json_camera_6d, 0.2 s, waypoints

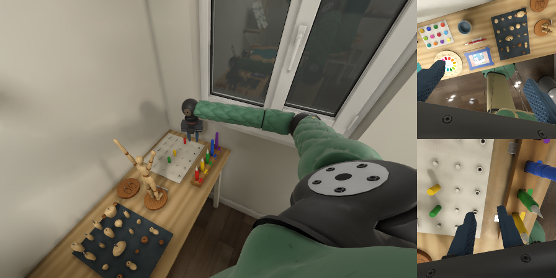R -86 1 985, 0 72 69, 100 5 -5, 30. L -548 -23 166, 0 72 69, 80 -41 43, 110. Base. Head -37 43. Camera 1651, 0 -72 -69
{"right": {"position": [-0.086, 0.001, 0.985], "rotation": [0.077, -0.687, 0.722, 0.997, 0.054, -0.055], "gripper": 0.030}, "left": {"position": [-0.548, -0.023, 0.166], "rotation": [-0.597, -0.555, 0.579, 0.802, -0.411, 0.434], "gripper": 0.110}, "base": [0.000, 0.000, 0.000], "head": [-0.640, 0.759]}

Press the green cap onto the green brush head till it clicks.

{"right": {"position": [-0.141, 0.023, 0.995], "rotation": [0.023, -0.692, 0.721, 1.000, 0.016, -0.017], "gripper": 0.030}, "left": {"position": [-0.548, -0.022, 0.166], "rotation": [-0.597, -0.555, 0.579, 0.802, -0.411, 0.434], "gripper": 0.110}, "base": [0.000, 0.000, 0.001], "head": [-0.639, 0.759]}
